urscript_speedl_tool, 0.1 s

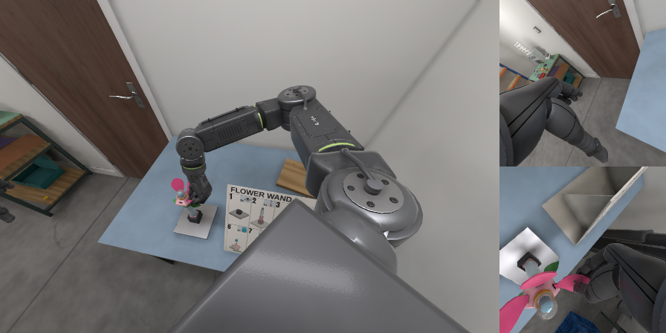R -186 494 258, -62 75 -22, 77 53 -34, 0, tips 12 33 103, 19 44 105, 5 45 105, -8 36 47, -18 35 42. L -505 316 159, 0 100 0, 70 0 -71, 81, tips 13 10 103, 18 -89 104, 3 -90 105, -11 -90 102, -24 -88 86. Base. Head -44 51. Camera 741, 0 78 62, 100 0 0

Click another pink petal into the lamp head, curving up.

speedl(in_tool([0.006, -0.012, 0.015, 0.00, 0.00, 0.00]), a=5) # right
rq_move(255) # right
set_thumb([0.000, 0.000, 0.000]) # right
set_index([0.000, 0.000, 0.000]) # right
set_middle([0.000, 0.000, 0.000]) # right
set_ring([0.000, 0.000, 0.000]) # right
set_little([0.000, 0.000, 0.000]) # right
speedl(in_tool([0.000, 0.000, 0.000, 0.00, 0.00, 0.00]), a=5) # left
rq_move(0) # left
set_thumb([0.000, 0.000, 0.000]) # left
set_index([0.000, 0.000, 0.000]) # left
set_middle([0.000, 0.000, 0.000]) # left
set_ring([0.000, 0.000, 0.000]) # left
set_little([0.000, 0.000, 0.000]) # left
set_base([0.000, 0.000, 0.00])
set_head([0.00, 0.00])
